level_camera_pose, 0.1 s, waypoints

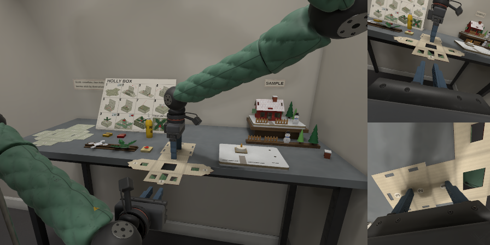R -28 321 708, 0 100 0, -19 0 -98, 80. L -79 337 470, 18 15 97, 98 0 -18, 20. Base. Camera 334, 0 28 96, 100 0 0
R493580427500600500481500402080 L480584367518515597598500482020 B500500500

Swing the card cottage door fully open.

R493582427501600500480500402080 L482588370519503598598500481020
